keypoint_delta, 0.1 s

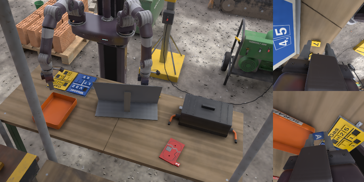R -509 1184 1252, 0 100 0, -35 0 94, 37. L 105 1212 1291, -1 100 1, -1 -1 100, 50. Base. Camera 1270, 3 69 72, 100 -5 0

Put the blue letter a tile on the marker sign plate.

R537496508512500524488499483 L516510494501501500504500500 B500500500
